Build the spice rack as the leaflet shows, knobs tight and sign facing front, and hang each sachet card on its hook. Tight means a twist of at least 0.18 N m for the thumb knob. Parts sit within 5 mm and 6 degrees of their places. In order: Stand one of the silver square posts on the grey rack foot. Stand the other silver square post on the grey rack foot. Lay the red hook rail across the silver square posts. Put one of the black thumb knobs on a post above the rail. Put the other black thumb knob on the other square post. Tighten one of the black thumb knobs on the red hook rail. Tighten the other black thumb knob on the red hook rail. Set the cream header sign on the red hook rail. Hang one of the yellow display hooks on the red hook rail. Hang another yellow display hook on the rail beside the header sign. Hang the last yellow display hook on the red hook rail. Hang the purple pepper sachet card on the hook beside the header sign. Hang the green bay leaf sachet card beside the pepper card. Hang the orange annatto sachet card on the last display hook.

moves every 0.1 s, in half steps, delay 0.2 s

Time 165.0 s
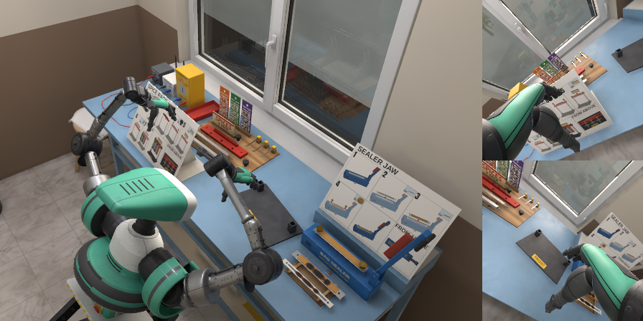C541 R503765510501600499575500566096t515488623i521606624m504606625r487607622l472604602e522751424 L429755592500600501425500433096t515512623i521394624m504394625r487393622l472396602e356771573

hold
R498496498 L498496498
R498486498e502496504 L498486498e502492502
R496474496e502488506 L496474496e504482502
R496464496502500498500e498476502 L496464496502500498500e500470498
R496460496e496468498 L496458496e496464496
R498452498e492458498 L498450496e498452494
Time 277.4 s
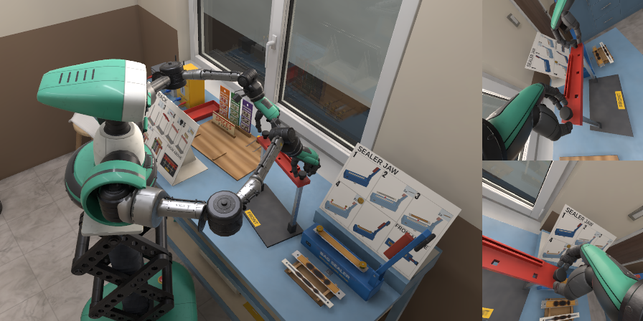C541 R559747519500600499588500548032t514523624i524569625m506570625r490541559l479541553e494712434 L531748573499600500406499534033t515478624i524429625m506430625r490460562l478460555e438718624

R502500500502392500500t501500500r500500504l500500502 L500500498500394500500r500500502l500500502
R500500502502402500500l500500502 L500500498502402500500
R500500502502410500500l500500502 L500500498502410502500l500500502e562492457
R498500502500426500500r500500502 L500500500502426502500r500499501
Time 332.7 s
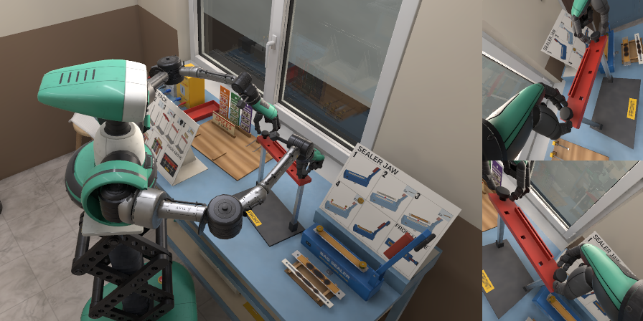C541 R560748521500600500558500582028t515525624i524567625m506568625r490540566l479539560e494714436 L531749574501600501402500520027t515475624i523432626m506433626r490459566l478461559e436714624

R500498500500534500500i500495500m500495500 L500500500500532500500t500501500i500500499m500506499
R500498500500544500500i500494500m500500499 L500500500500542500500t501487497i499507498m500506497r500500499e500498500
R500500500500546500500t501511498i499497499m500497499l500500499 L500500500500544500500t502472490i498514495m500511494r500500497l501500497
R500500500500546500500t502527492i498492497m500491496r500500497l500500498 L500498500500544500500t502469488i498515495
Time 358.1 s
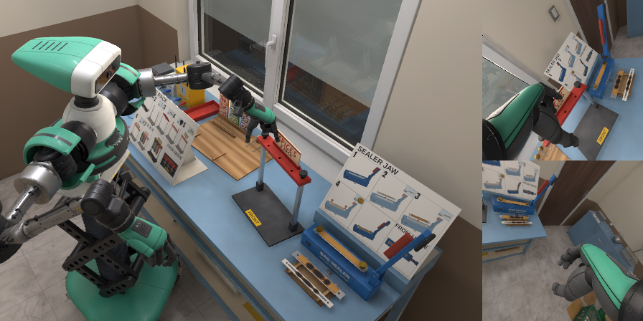C541 R454713404500600499598500479038t515521624i523573626m506573625r490540566l479539559e358709411 L526722534507600501400507500050t515498625i515410626m506456574r490460566l478461559e466707606

L520522623520518493500t500488500i500509500e466512596
L520524629522520493500t500488500i500510500e458510596
L520526627522520493500t500490500i500510500e450512594
L518536619522520493500t500491500i500511500
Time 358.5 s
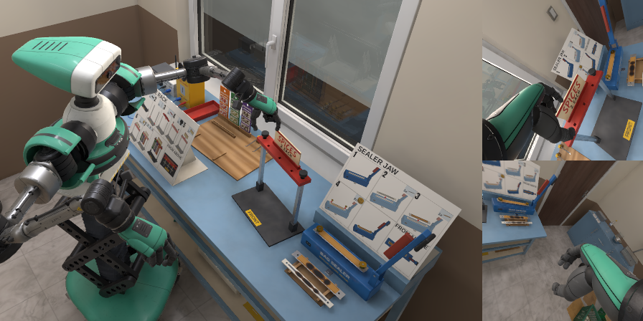C541 R454713405500600499598500479038t515521624i523573626m506573625r490540566l479539559e358709411 L530726556512599512401511513033t515486625i515418626m506456574r490460566l478461559e460709624

L519552609522520493500t500492500i500511500
L518572595522520493500t500497499i500506499
L520590585520520493500t500501500
L520602577520520493500t500501500i500502500
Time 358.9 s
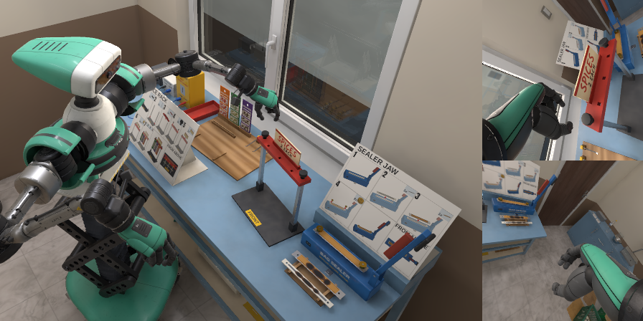C541 R454713405500600499598500479038t515521624i523573626m506573625r490540566l479539559e358709411 L534736579520595525405512529018t515476624i516430626m506457574r490460566l478461559e450714639

L517606575520518493500t500493499i500509499m500500499r500499499l501500499
L517608573522518491500t500499500i499500500m500500501r500499500l501500500
L517606573522520491500t500497500i500502500
L517606573520520493500t500501501i500496501m500500501r500500501
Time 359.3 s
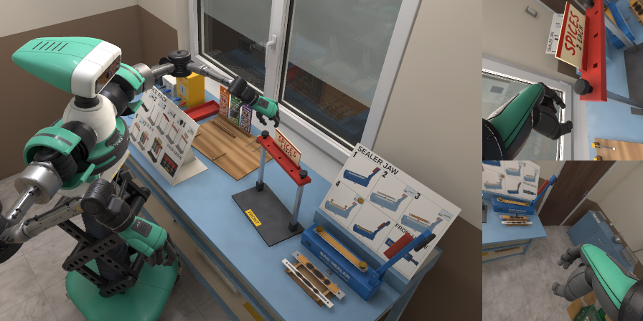C541 R454713405500600499598500479038t515521624i523573626m506573625r490540566l479539559e358709411 L538757595528589535410511543013t515474624i516435625m506457573r490460566l479461559e441719648

L517606573520520493500e477510515
L519608573520520491500e484510509
L519608575522520491500i499500500
L517610575522518491500
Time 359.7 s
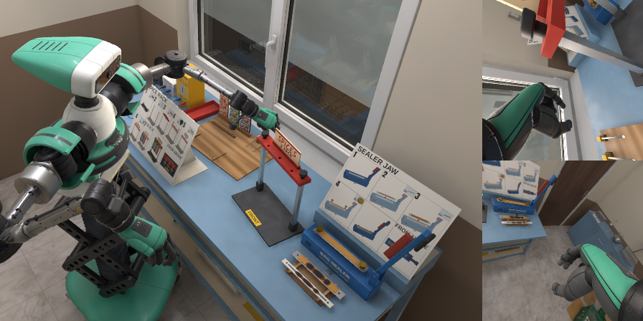C541 R454713405500600499598500479038t515521624i523573626m506573625r490540566l479539559e358709411 L542779610538582543418508557015t515475625i516432626m506457575r490460566l479461559e436722651

L517606573520518491500
L517598567518518493500
L515588561518516493500
L512568545514512493500
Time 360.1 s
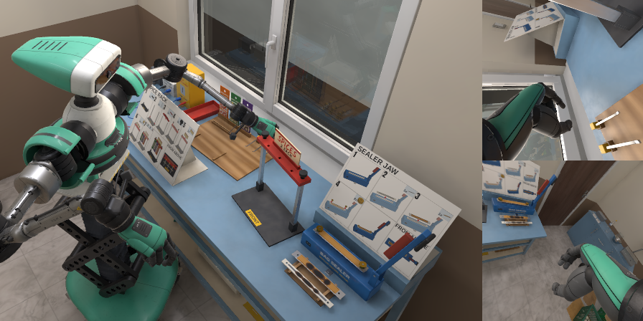C541 R454713405500600499598500479038t515521624i523573626m506573625r490540566l479539559e358709411 L546800625548573548427503568015t515475625i515432626m506457574r490460566l479461560e436727650

L507544532508508496500
L505520516504504498500
hold
hold
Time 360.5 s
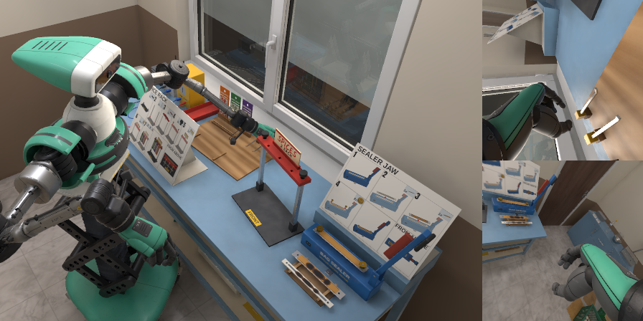C541 R454713405500600499598500479038t515521624i523573626m506573625r490540566l479539559e358709411 L547810632553569550432500573015t515475625i515432626m506457574r490460566l479461559e437732648

hold
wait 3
Le506492500
Le508484500
Le512480497
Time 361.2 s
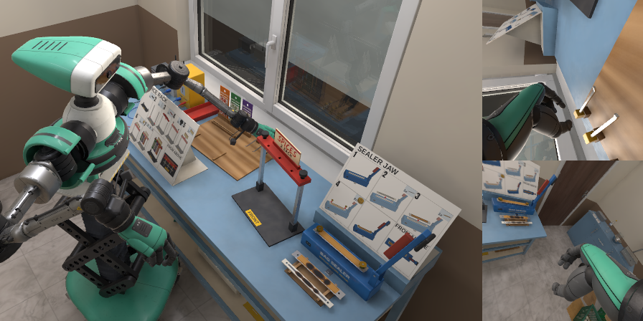C541 R454713405500600499598500479038t515521624i523573626m506573625r490540566l479539559e358709411 L548811632553568550432500573015t515475625i515432626m506457574r490460566l479461559e438732647

Le514480495
L502498498e512478495
Le516480493
Le514480493
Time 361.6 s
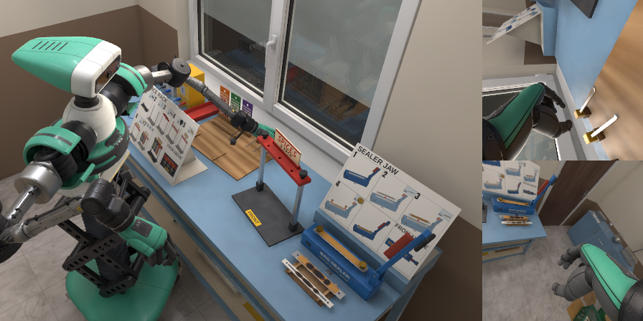C541 R454713405500600499598500479038t515521624i523573626m506573625r490540566l479539559e358709411 L548810632553568550432500573015t515475625i515432626m506457574r490460566l479461560e440728647

Le512480493
hold
hold
hold
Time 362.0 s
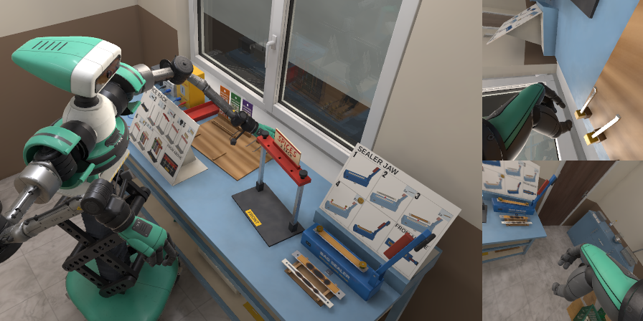C541 R454713405500600499598500479038t515521624i523573626m506573625r490540566l479539559e358709411 L548810632553569550432500573015t515475625i515432626m506457574r490460566l479461559e442725646

hold
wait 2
L498514504500502498500t500493500i501507500
L496528510
L499536512502502498500i501507500
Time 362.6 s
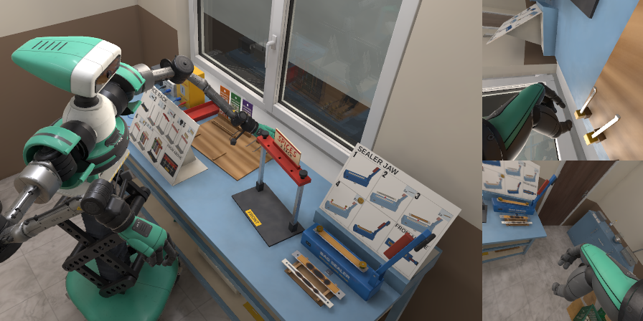C541 R454713404500600499598500479038t515521624i523573626m506573625r490540566l479539559e358709411 L548811632554568549432500573014t515474625i515433626m506457574r490460566l479461559e442725645

L504532510t500494500i501507500
L504524508t500494500i500506500
L502514506t500498499i500503499
L502506504t501489496i501512495m500500498r500500498l500500499
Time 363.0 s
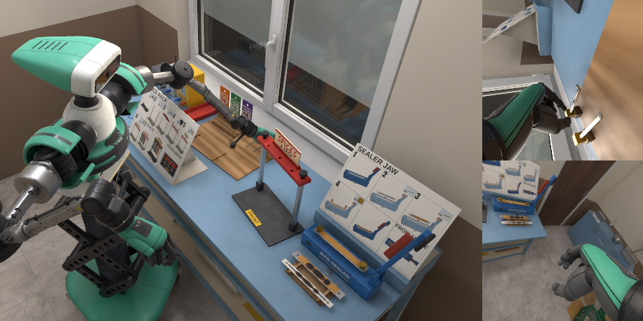C541 R454713405500600499598500479038t515521624i523573626m506573625r490540566l479539559e358709411 L548818634554568549433500574004t515468625i516440627m506457574r490460566l479461559e442731644

L500502502t503480492i504521491m500500497r500500497l500500497
L500494500t504474489i505526488
L500484500m500500497r500500497
L500468500i504526488m500500497r500500497l501499498e500470510
